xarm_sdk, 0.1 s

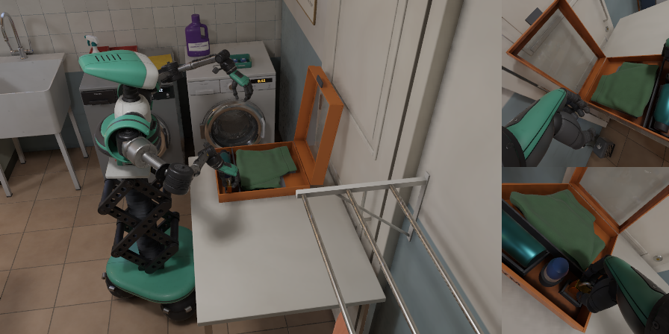R 420 -116 72, -5 -1 -100, 98 17 -5, 14, tips 15 31 124, 21 61 126, 4 59 125, -12 58 122, -27 57 109. L 516 261 303, 0 -1 -100, -84 54 -1, 31, tips 15 -24 124, 21 -70 125, 4 -70 125, -12 -70 121, -28 -72 109. Base. Camera 370 -1726 1418, 7 78 -62, 99 -10 -1
right.set_servo_cartesian([420.4, -116.3, 71.8, -177.0, 0.1, 99.9])
right.set_gripper_position(123)
right.move_thumb(15.2, 31.0, 124.1)
right.move_index(21.1, 60.6, 125.5)
right.move_middle(3.5, 59.2, 124.9)
right.move_ring(-12.4, 57.8, 122.1)
right.move_little(-27.4, 56.6, 109.4)
left.set_servo_cartesian([515.5, 260.8, 302.9, -179.6, -0.1, -122.9])
left.set_gripper_position(277)
left.move_thumb(15.2, -23.7, 123.9)
left.move_index(21.0, -69.7, 125.3)
left.move_middle(4.5, -70.3, 125.0)
left.move_ring(-12.3, -70.2, 121.4)
left.move_little(-27.6, -72.2, 108.8)
base.move(0.0, 0.0, 0.0)

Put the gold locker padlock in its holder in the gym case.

right.set_servo_cartesian([420.6, -116.3, 66.5, -177.0, 0.1, 99.9])
right.set_gripper_position(0)
right.move_thumb(13.2, 59.3, 112.1)
right.move_index(20.2, 43.5, 118.7)
right.move_middle(4.4, 48.2, 119.3)
right.move_ring(-11.9, 53.7, 120.6)
right.move_little(-27.3, 56.6, 109.4)
left.set_servo_cartesian([515.4, 261.0, 303.0, -179.6, -0.1, -122.9])
left.set_gripper_position(276)
left.move_thumb(15.4, -23.6, 123.9)
left.move_index(21.0, -69.9, 125.3)
left.move_middle(4.5, -70.5, 125.1)
left.move_ring(-12.3, -70.3, 121.4)
left.move_little(-27.6, -72.3, 108.9)
base.move(0.2, 0.1, 0.0)
